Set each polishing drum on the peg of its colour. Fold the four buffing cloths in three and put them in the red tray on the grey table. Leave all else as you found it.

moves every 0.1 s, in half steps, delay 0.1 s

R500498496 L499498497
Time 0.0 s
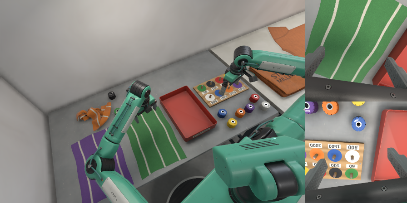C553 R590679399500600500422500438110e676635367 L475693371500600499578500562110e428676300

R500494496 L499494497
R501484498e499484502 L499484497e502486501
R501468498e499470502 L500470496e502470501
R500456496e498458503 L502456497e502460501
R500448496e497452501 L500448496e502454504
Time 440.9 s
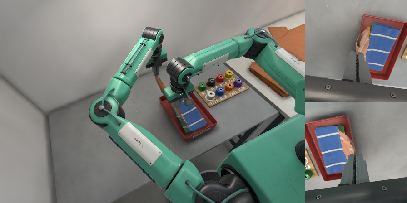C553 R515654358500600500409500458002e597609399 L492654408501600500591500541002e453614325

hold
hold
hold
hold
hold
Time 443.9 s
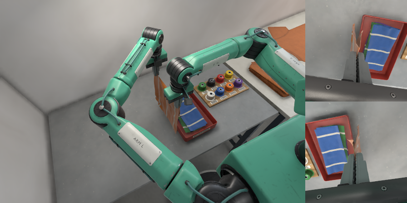C553 R516654358500600500409500459002e597609399 L492653408500600500591500541002e453614325

hold
hold
hold
hold
hold
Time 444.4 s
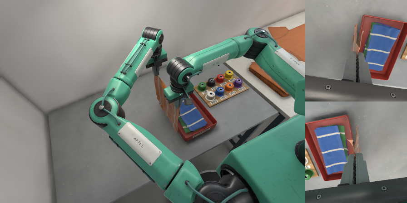C553 R516654358500600500409500459002e597609399 L492653408500600500591500541002e453614325

hold
hold
hold
hold
hold
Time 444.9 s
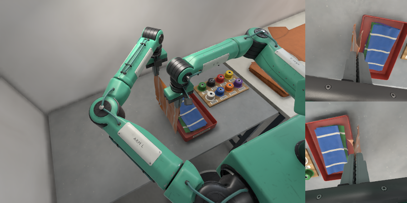C553 R516654358500600500409500459002e597609399 L492653408500600500591500541002e453614325

hold
R509498501 L509498501
R516498505 L516498505
R529498510 L529498510
R538498514 L538498514
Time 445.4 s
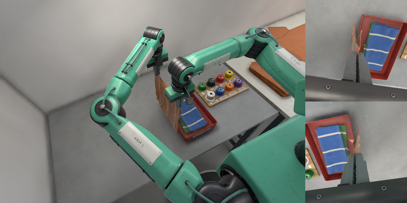C553 R518654359500600500409500458002e600610401 L495654410500600500591500541002e455614327

R545498518 L546498516
R549498520 L550498518
R549498520 L550498518
R549500520 L551498519
R549500520 L551498519
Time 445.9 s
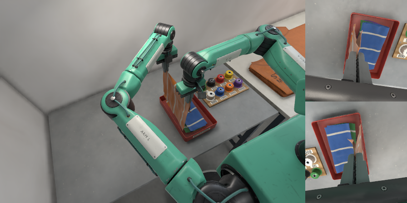C553 R529654365500600500409500459002e610610404 L506654415500600500591500541002e461614333

R550500521 L549500520e537496527
R551498519 L550500518e541492529
R550500518 L550498518
R547500519 L550500518
R549500520 L549502520
